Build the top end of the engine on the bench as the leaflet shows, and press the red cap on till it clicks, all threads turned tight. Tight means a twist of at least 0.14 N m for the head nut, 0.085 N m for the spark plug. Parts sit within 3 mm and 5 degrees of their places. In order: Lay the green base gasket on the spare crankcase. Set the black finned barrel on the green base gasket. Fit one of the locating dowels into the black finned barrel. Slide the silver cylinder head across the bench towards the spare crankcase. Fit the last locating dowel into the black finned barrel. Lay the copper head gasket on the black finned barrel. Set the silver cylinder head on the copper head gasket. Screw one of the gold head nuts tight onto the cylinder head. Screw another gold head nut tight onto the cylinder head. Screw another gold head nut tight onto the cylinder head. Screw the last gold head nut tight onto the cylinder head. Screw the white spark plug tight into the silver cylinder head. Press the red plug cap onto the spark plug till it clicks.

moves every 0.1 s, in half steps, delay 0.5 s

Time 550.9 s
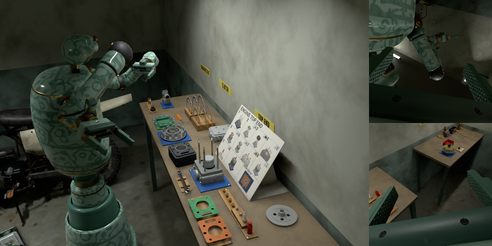C527 R445631469576533443450472418110e435582557 L432639656477510403597504477110e391673735

hold
B501499499
B504497498
B508494496
L502500498 B512492494
R502502498 B515489491
B519486489
B522484488
B524483487
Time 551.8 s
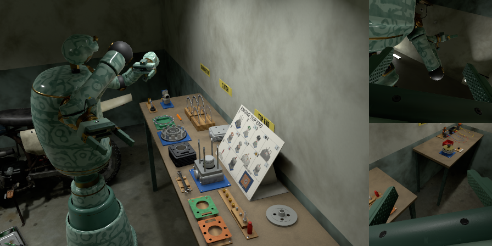C527 R445631468575532443450472418110e437582555 L434639655477510403597504477110e394673734

B526481486
B527480485
B528480484
B529479483
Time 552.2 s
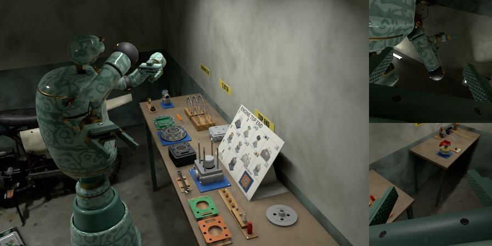C527 R449631462574532441447472420110e442582551 L443639649474510404597504474110e402673730

B529479484
B528479485
B526480485
B525482486
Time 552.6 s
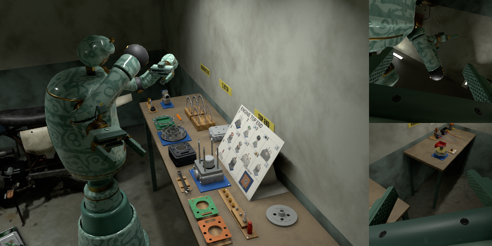C527 R455631452571533437444472422110e452582541 L457639639470510405595504470110e420673722

B523484487
B520486489
B517488491
B514490493
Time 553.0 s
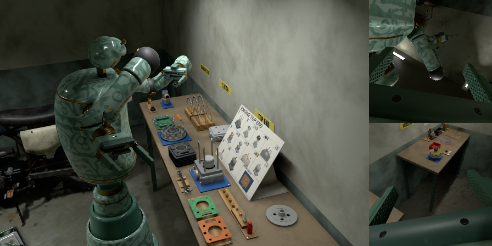C527 R462631438567533434440472425110e465582526 L475639625464510407593504465110e444673709

B510493494
B506496496
hold
hold
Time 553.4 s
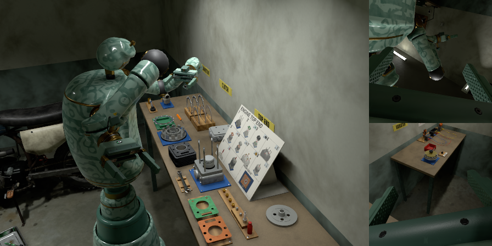C527 R466631431565533432437472427110e470582519 L484639617462510408592504462110e455673703

hold
hold
hold
hold
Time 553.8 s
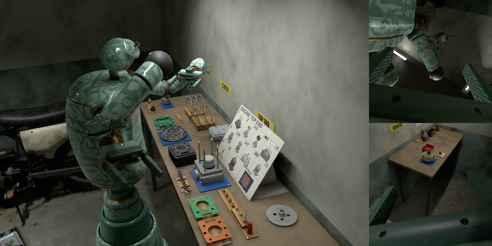C527 R468631427564533431436472428110e474582515 L489639613460510409592504460110e462673699

R496498499500502500500
R491498494500504500500
R483498487498508502500
R474496481499514504500
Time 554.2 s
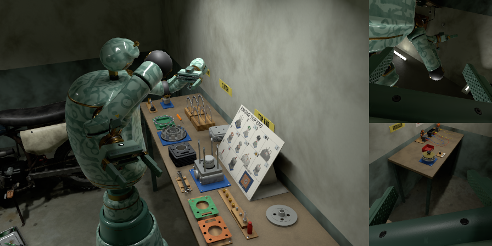C527 R467631427564533431436472428110e474582515 L488639613460510409592504460110e462673699

R467494476499518504500
R458492474497522505500
R451488469493524507500e511512494
R446484464490528512500e515516493
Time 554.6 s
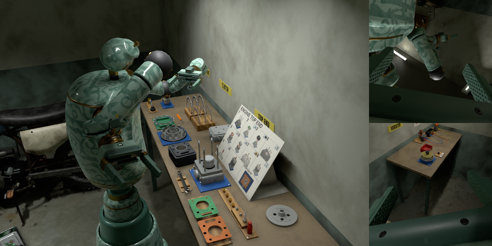C527 R466631426563533429435472430110e474583515 L488639613460510409592504460110e462673699

R442478463487530517500e523526493
R440472463482530524500e533538493
R444466464478530533500e536548495
R453460467475528540500e538554497
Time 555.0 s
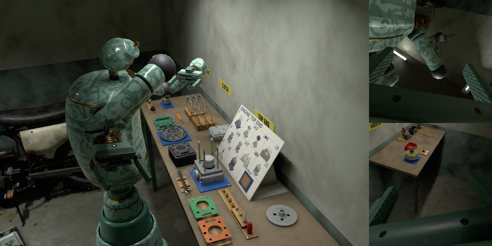C527 R458630421550533420426468440110e476585513 L488639613460510409592504460110e462673699

R457454470472528544500e540562494
R462446475471528549500e540570494
R467440480471528551500e537576493
R477436486470530553500e533582493
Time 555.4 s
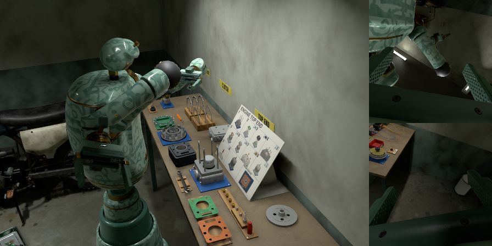C527 R446625413527529408422451462110e481590511 L488639613460510409592504460110e462673699

R483430495470532553500e531590494
R493428504470532555500e527598493
R504428509468534555500e521602492
R514430518468536553500e512608489
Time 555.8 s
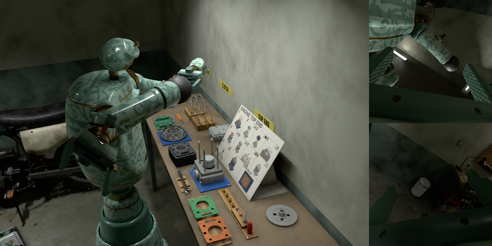C527 R437614406499514401439421490110e489603510 L488639613460510409592504460110e462673699

R526436527470536553500e506614491
R540442535469536551500e496616491
R549456539471536549500e488620490
R555470542472536544500e477622486
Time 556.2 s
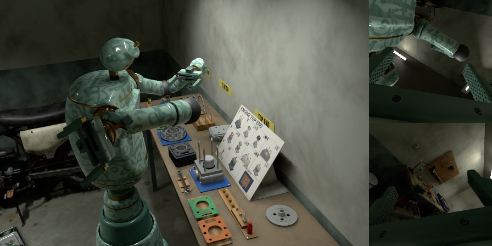C527 R435597406473481405483404524110e497627508 L488639613460510409592504460110e462673699

R562486545473536540500
R566504546475536538500
R566522546478534533500e440616487
R557530550476528521500e431610479
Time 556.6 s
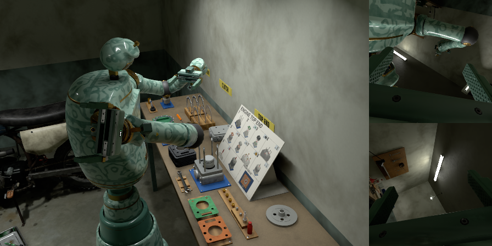C527 R442585413463449422528414543110e496651506 L488639613460510409592504460110e462673699

R538520560465516501500e431588469
R520496578447494478500e442554454
R505476595433472460500e456524443
R497474598423454452500e465504438
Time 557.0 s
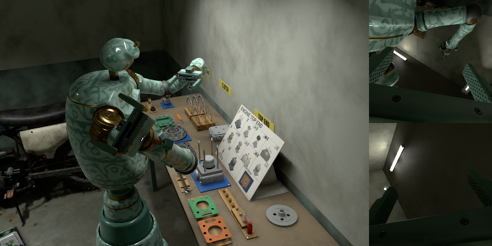C527 R455585422463428441558433545110e490670505 L488639613460510409592504460110e462673699

R500486592419444453500e469494435
R505504578420438457500e469490435
R510520561423434460500e467486435
R517532544426430464500e465482438
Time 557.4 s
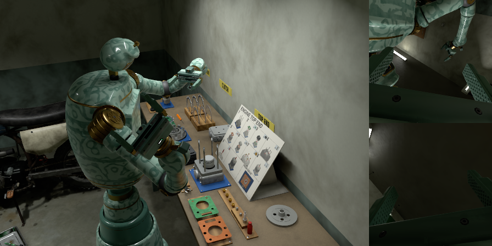C527 R462587437455417468556445562110e477689499 L488639613460510409592504460110e462673699

R523542522431426469500e466480442
R529550502438424474500e465480446
R538556486445424478500e465478448
R545558479445426482500e463474448
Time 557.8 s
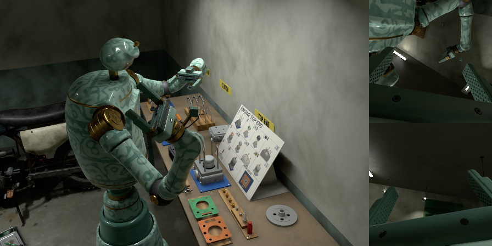C527 R463586455435425490506482598110e470689486 L488639613460510409592504460110e462673699

R551554500431432493500e456464443
R551540563402456511500e449458441
R541532626385488525500e453458448
R537546656383510529500e459462459
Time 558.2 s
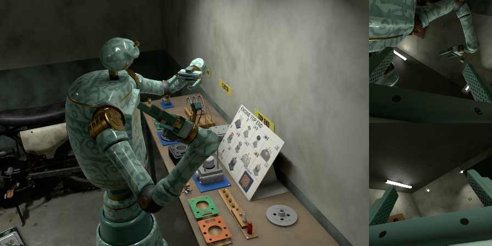C527 R469596459425435484453534582110e462685473 L488639613460510409592504460110e462673699

R539576653387518529500
R541610635389520528500
R540638610390518530500
R536660587394516531500
